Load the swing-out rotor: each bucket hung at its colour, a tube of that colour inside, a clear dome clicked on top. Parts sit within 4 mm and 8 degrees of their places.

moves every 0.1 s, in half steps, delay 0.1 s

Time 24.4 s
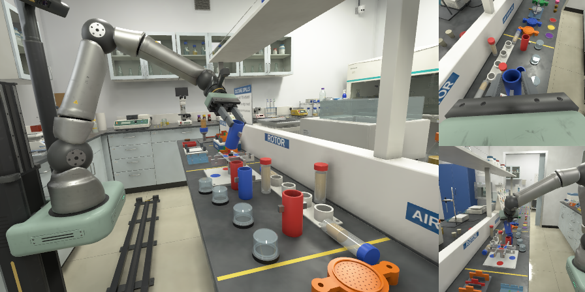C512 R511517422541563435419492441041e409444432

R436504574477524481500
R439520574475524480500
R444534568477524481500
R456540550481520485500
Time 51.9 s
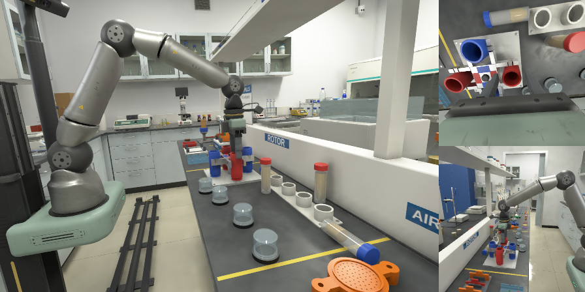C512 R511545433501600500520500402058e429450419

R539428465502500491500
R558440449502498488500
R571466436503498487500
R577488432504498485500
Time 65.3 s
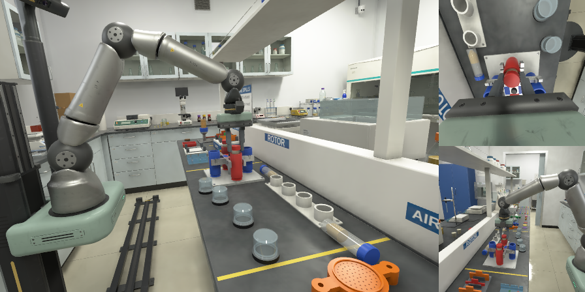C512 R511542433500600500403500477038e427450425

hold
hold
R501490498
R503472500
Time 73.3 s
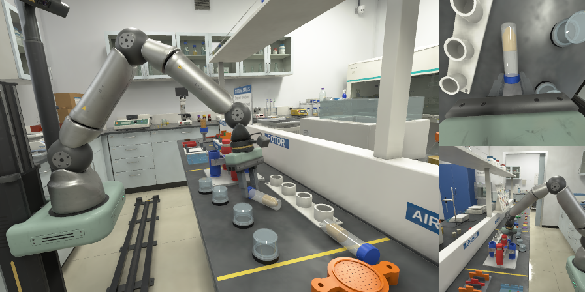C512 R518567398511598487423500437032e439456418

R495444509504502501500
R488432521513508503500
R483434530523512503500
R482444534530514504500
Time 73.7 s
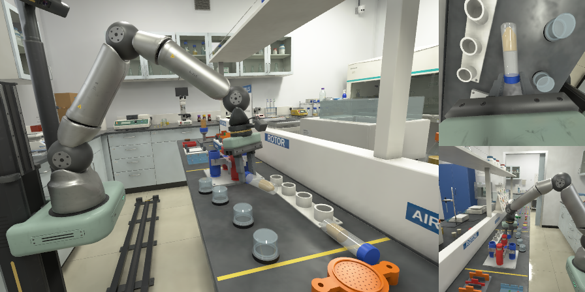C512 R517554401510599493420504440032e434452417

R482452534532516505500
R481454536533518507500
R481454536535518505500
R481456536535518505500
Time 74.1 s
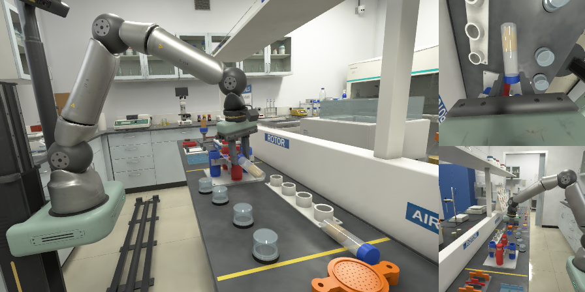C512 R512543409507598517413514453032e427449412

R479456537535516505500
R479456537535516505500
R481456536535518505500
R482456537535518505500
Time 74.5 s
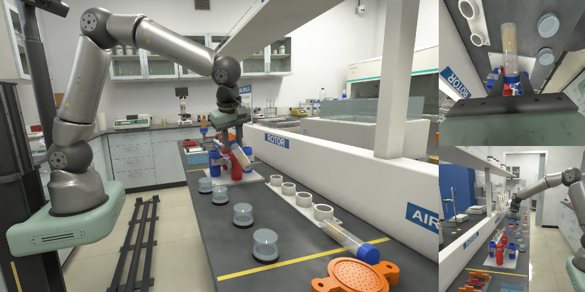C512 R508533418507591541407521470032e422446409

R482454537535516505500
R479454537535516505500
R479454537535516505500
R479456537533518507500
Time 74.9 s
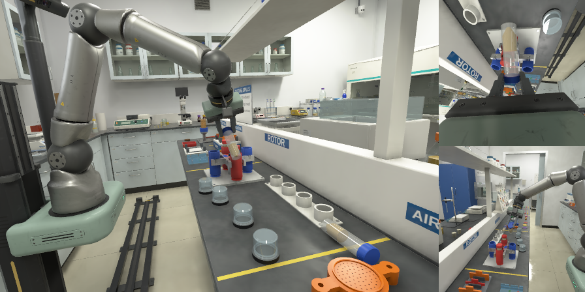C512 R503523426511577563403523488032e416444407

R481456536532518505500
R481454536533516504500
R481456539535516505500
R480460540535518505500
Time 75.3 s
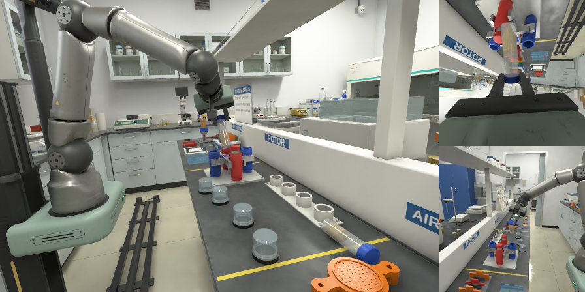C512 R499513434517560578402519507032e409441407

R476468542535518505500
R476480545535516505500
R480504540533516504500
R484532528532516505500
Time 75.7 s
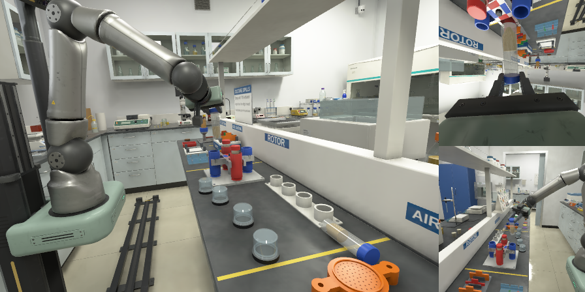C512 R494507444526538589404511524032e402440407

R492544516529516506500
R499538507523512503500
R499524502514506501500
hold
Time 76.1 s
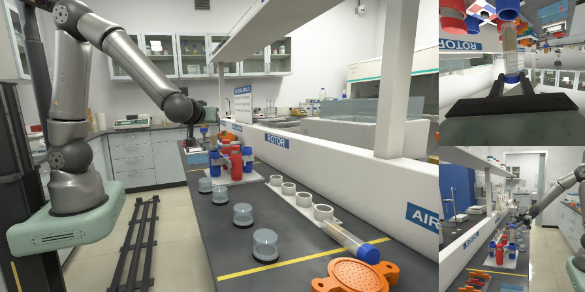C512 R493515447535521591406502535032e407441407

hold
R500500500500500500500
hold
hold
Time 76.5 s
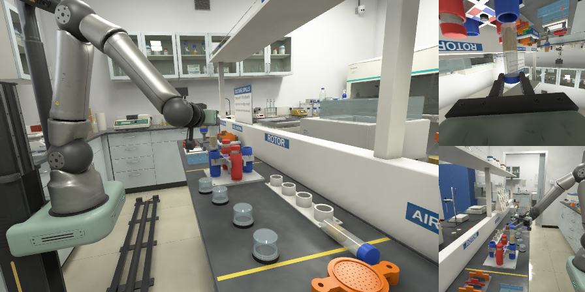C512 R493516447536520591407501536032e408441407

R498510499
R497522500500500503500
R500538500
R500554500
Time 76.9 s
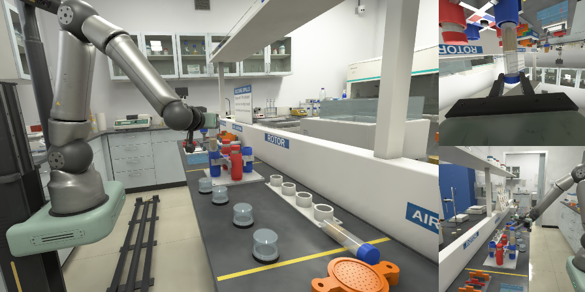C512 R492519447535520591407500536032e410442407

R500574500
R500582500
R500564500
R500540500
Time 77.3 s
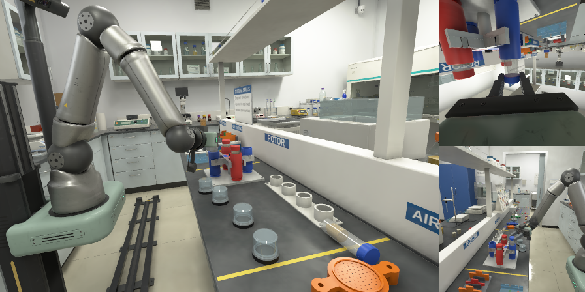C512 R492535447535520591407500536032e423446405

R498518499
R500506500
hold
hold
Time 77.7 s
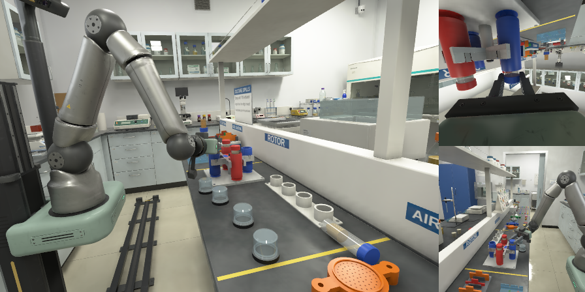C512 R492539447535520591407500536032e427449404

R500500500500500500526
hold
hold
hold
R501490498
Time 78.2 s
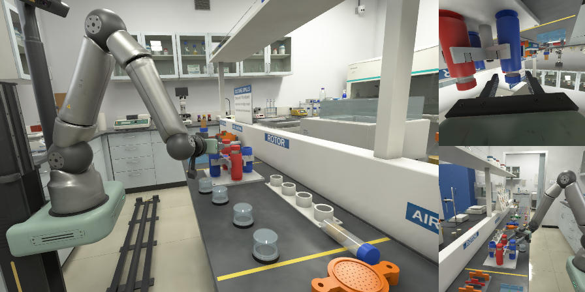C512 R492539447535520591407500536058e427449404

R503472497
R510452485493498499500
R521438465480496499500
R534446443472494500500
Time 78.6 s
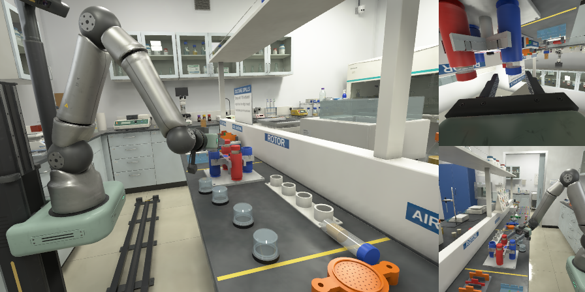C512 R493533446535522591406501535058e422446405

R544472425466494500500
R552498416464492499500
R553512414464492499500
R554522415463492501500
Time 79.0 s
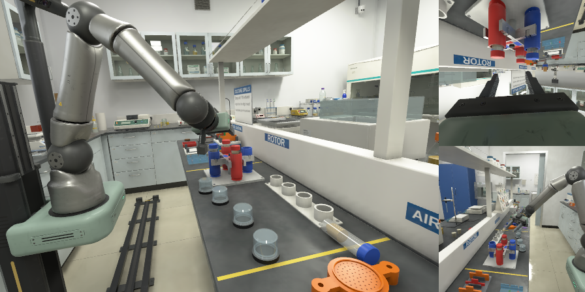C512 R502526430530544585405510529058e417444404

R552526416464492499500
R552526416464492499500
R552526416464494499500
R552526416463494498500
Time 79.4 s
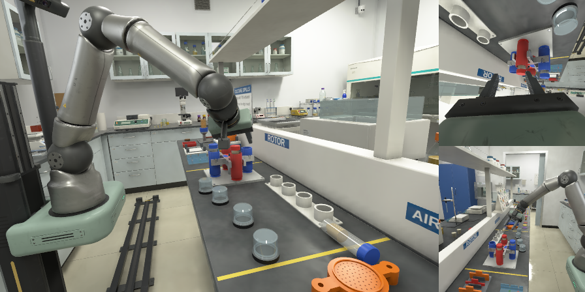C512 R516532408525568569403517518058e430450401

R552526416462492499500
R552526416463492501500
R553526417464492499500
R552526416463492498500
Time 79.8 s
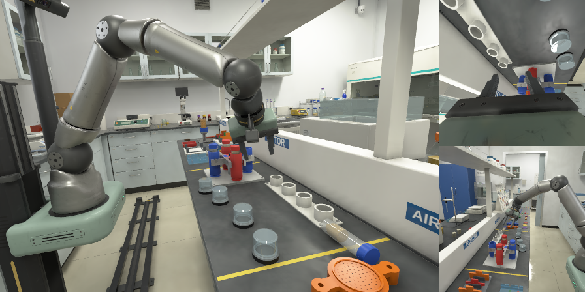C512 R527538389521585548402521506058e441458399

R552524416463492498500
R552524416463492498500
R552526416463494498500
R553526417464494499500
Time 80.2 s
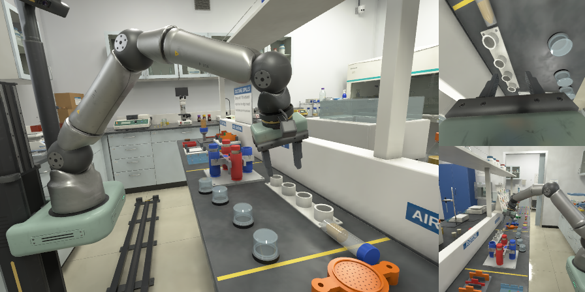C512 R537542372520594527403522495058e448465398

R552526416464492499500
R552528416462492499500
R552530416463492498500
R544532430468494497500
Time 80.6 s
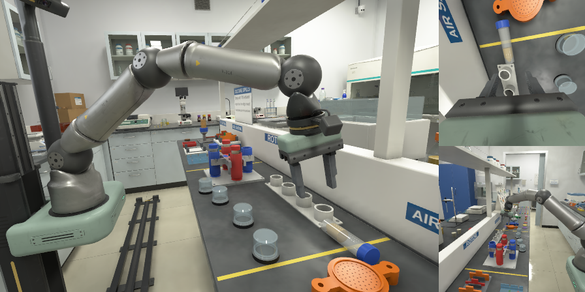C512 R549548353519598501403519484058e459477395

R529530452477496499500
R516518477487496500500
R505508491
R500500497498500499500
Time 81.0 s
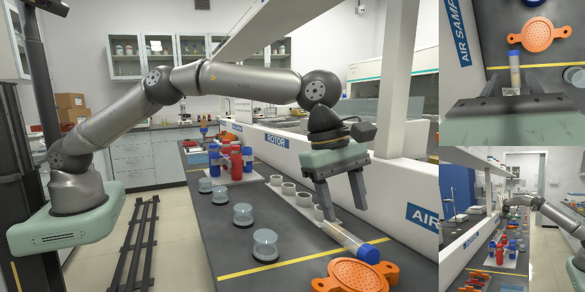C512 R556554342520597484404516476058e465487393

hold
hold
R500500503500500500486
hold
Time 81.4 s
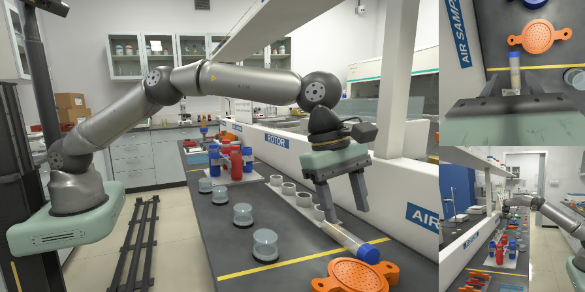C512 R556554342520597484404516476058e465487394

hold
hold
R500512500
R501532498500502500500
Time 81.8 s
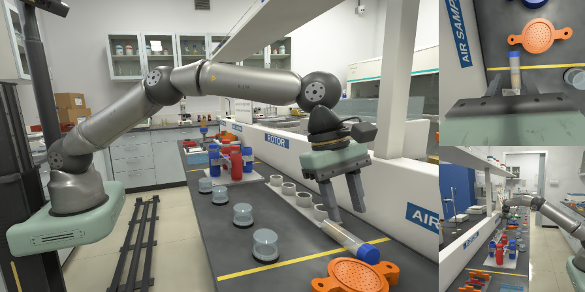C512 R556554342520597484404516476044e465487394

R503546500
R502550501
R500542500
R500528500
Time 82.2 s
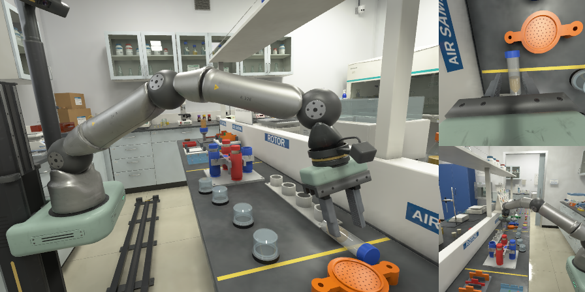C512 R557563342520597483404516477044e467490394

R500516500
hold
hold
hold
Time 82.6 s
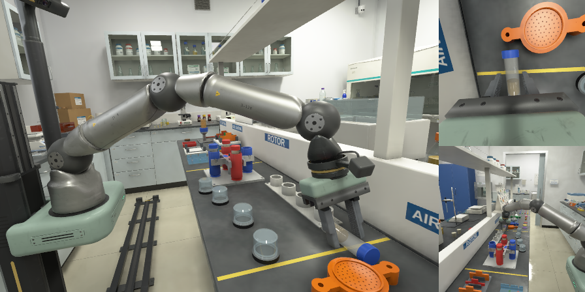C512 R557567342520597483404516477044e467491394

R500500500500500500475
hold
hold
hold
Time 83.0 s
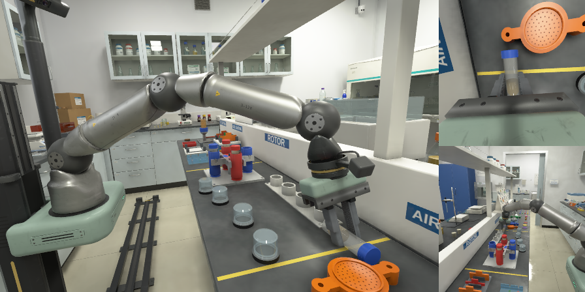C512 R557567342520597483404516477027e467491394

R500486500
R500464500
R492440509
R479426529
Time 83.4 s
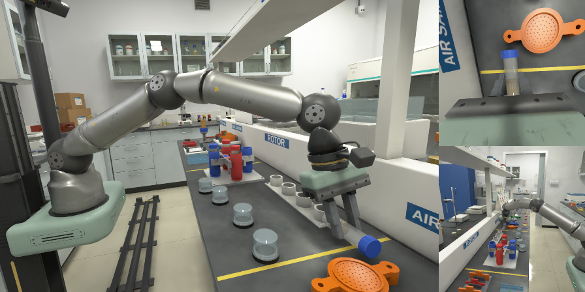C512 R556562342520597483404516477027e467490394

R463440555
R447478573
R438510584
R439524587
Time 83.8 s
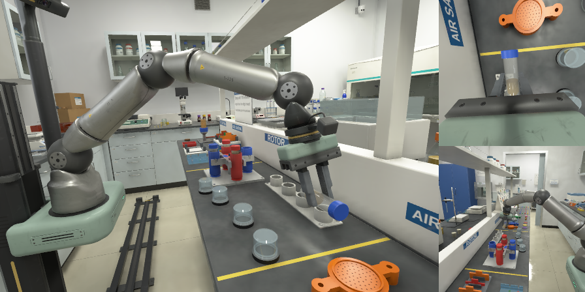C512 R547553355520596483404516477027e459475404

R440532585
R440538582
R449538572
R461536553
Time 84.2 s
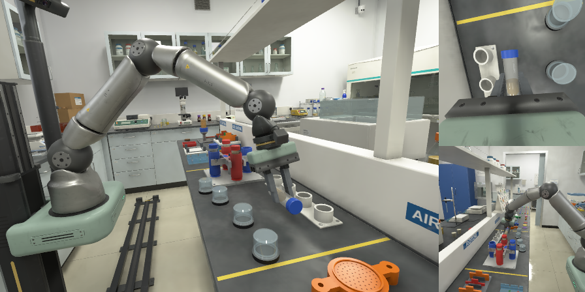C512 R533560374520596483404516477027e449464416

R477530531
R493524512
R500518503
R500508500
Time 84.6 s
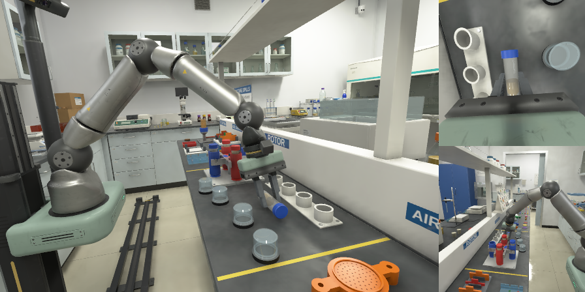C512 R529567380520597483404516477027e447463421

hold
hold
R500500500500498500527
hold
hold
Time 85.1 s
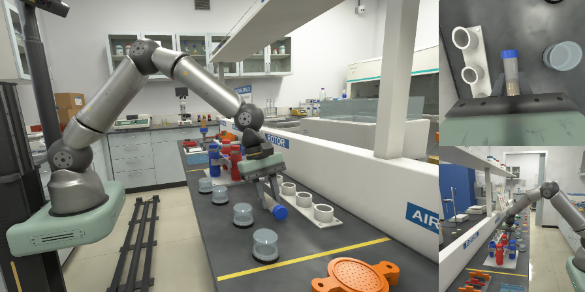C512 R529567380520597483404516476033e447463420

hold
R501500498502500501500
R502500491513500506500
R503498487527498512500
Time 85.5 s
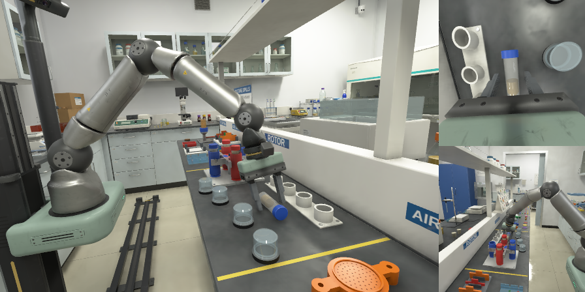C512 R529567380520597484404516476054e447463420

R504498483533498514500
R504498485534498515500
R503498484534498515500
R503498484533498514500
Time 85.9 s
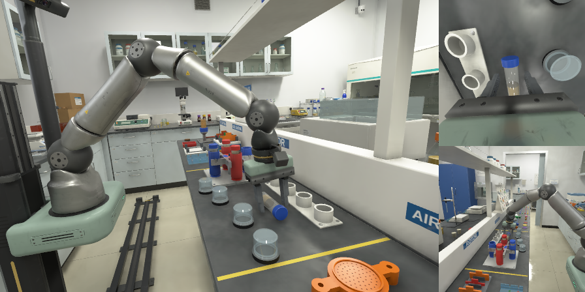C512 R530567377510599506403511478054e452467407

R504500485533496514500
R506502484533496514500
R504502483534498512500
R503502484534498512500
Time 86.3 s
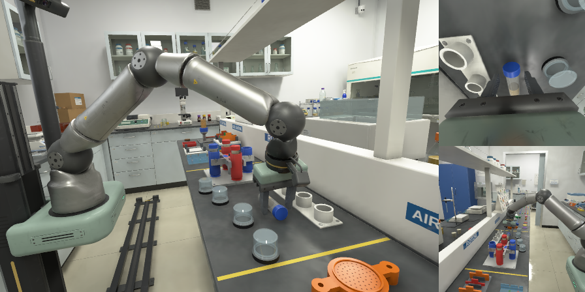C512 R531567373498595531403505478054e458476394

R503502484533498514500
R504502485530498514500
R502502491519498508500
R500502497507500504500
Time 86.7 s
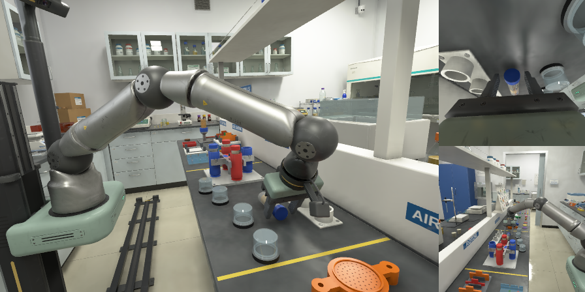C512 R532567370488584553403501477054e463491381

hold
hold
R500500500500500500467
hold
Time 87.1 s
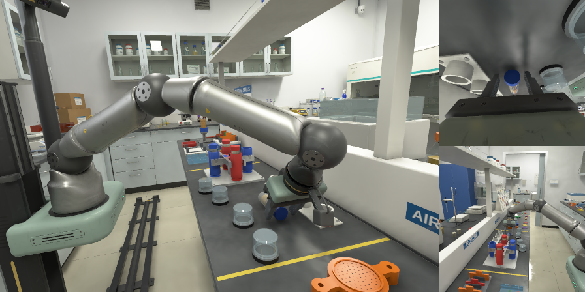C512 R532567369487582556403500477054e464493379

hold
hold
R500498500
R500482500
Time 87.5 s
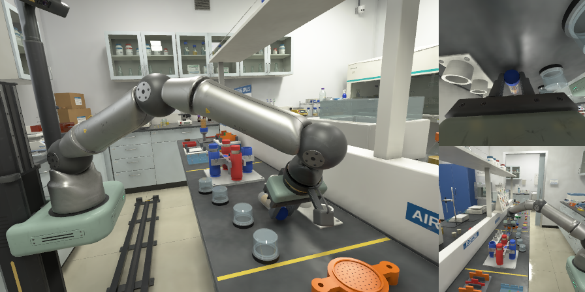C512 R532567369487582556403500477032e464493379

R499460502498500499500
R499432507494496495500
R499416514488494490500
R497418526481490485500
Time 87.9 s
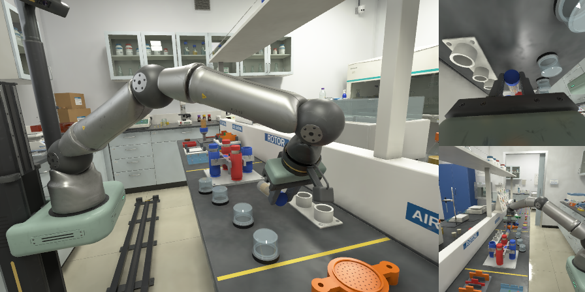C512 R532556370488584553403502475032e462488380

R495428537477486481500
R496436546473484480500
R495442553473486480500
R496448559473486480500
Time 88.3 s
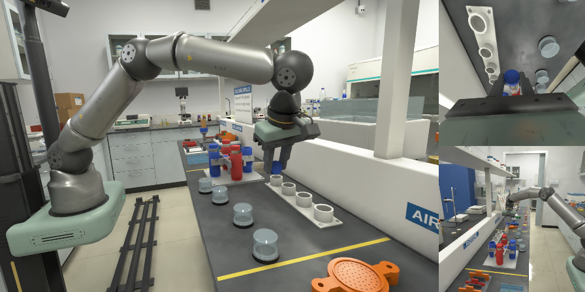C512 R531540379497593536407511464032e453470393

R493452562473484480500
R493454565474484478500
R494456567474486478500
R494458567474486478500
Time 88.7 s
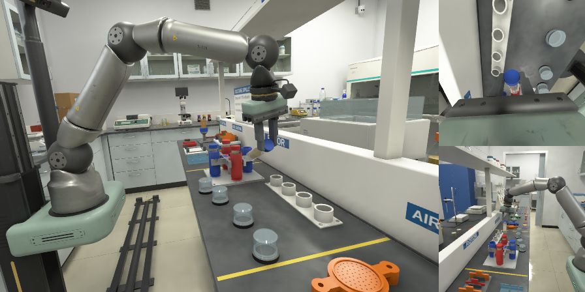C512 R529529393510598516415517451032e440456406

R494458567473486480500
R494456567473486480500
R495456569474484478500
R494456567474484478500
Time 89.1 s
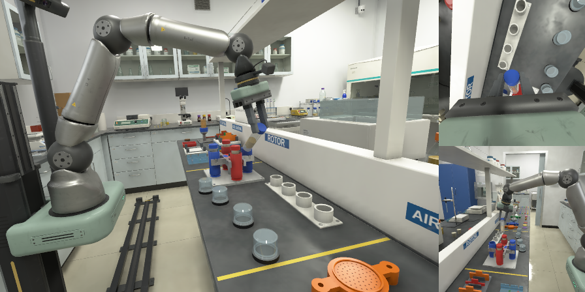C512 R528520409526597497424518438032e426448416

R495458566474486478500
R494458567474486478500
R494460570473486480500
R494466573473486480500
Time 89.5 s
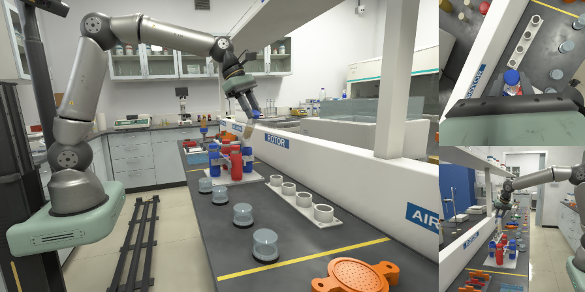C512 R527510423543589482435516426032e414444422

R493476575474486478500
R493490575474486478500
R494508576474484478500
R495532569473484480500
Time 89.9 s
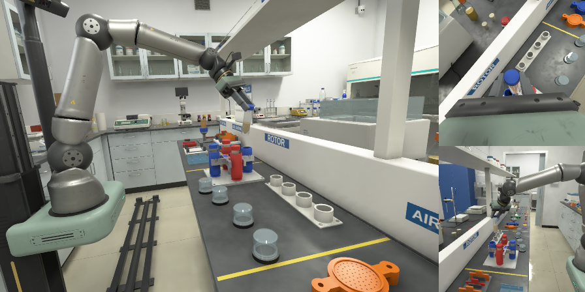C512 R525506440559575470446510417032e408442427

R494544557475486480500
R498542540480490483500
R498530522486492489500
R500516510
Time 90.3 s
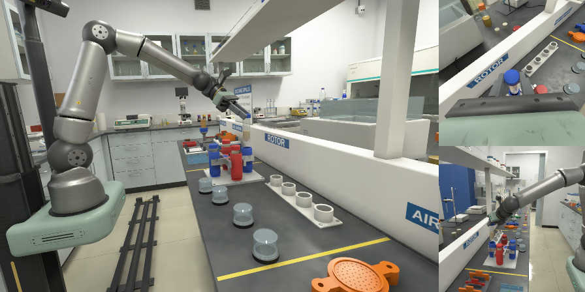C512 R524515452571561465455502411032e408444434

hold
hold
hold
R500512497
R499528494502500501500e503504515
